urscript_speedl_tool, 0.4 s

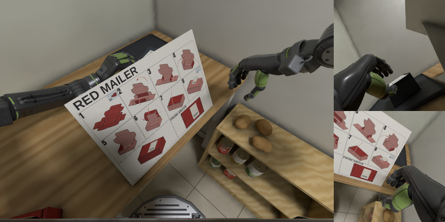R 215 349 326, -9 99 -5, -54 0 84, 39, tips 15 20 124, 21 74 125, 4 74 125, -12 75 121, -27 76 109. L -138 428 519, 69 46 56, -36 89 -30, 31, tips 15 -24 125, 21 -70 125, 4 -70 125, -12 -71 121, -28 -72 110. Base. Head 0 54. Camera 1327, 0 81 58, 100 0 0

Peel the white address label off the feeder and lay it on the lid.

speedl(in_tool([0.000, 0.000, 0.000, 0.00, 0.00, 0.00]), a=5) # right
rq_move(153) # right
set_thumb([0.000, 0.000, 0.000]) # right
set_index([0.000, 0.000, 0.000]) # right
set_middle([0.000, 0.000, 0.000]) # right
set_ring([0.000, 0.000, 0.000]) # right
set_little([0.000, 0.000, 0.000]) # right
speedl(in_tool([0.006, 0.015, 0.021, 0.00, 0.00, 0.00]), a=5) # left
rq_move(173) # left
set_thumb([0.000, 0.000, 0.000]) # left
set_index([0.000, 0.000, 0.000]) # left
set_middle([0.000, 0.000, 0.000]) # left
set_ring([0.000, 0.000, 0.000]) # left
set_little([0.000, 0.000, 0.000]) # left
set_base([0.000, 0.000, 0.000])
set_head([0.00, 0.00])
